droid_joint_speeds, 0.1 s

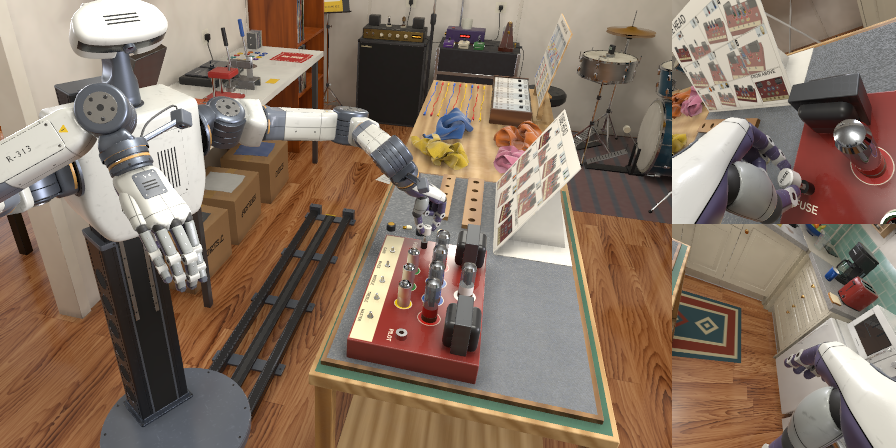R joints 107 45 -72 110 78 -98 62, 524 -167 336, 0 0 -100, 100 0 0, 96, tips 15 -12 123, 21 106 124, 4 106 125, -13 107 122, -28 104 102. L joints 60 70 -55 107 46 -105 95, 514 478 119, 0 0 -100, -34 -94 0, 6, tips 15 -33 124, 16 -64 125, 7 -45 63, -11 -42 56, -22 -41 51. Torso joints 701. Base. Camera 1146 -461 788, -61 61 -51, 70 71 2

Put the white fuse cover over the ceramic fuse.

[0.00, 0.01, 0.00, 0.00, 0.00, 0.00, -0.01, 0.00, 0.000, 0.000, 0.000, 0.000, 0.000, 0.000, 0.000, 0.000, 0.000, 0.000, 0.000, 0.000, 0.000, 0.000, 0.000, -0.05, -0.03, -0.07, 0.14, -0.20, -0.05, 0.15, 1.00, 0.000, 0.000, 0.000, 0.000, 0.000, 0.000, 0.000, 0.000, 0.000, 0.000, 0.000, 0.000, 0.000, 0.000, 0.000, 0.000, 0.000, 0.000, 0.00]
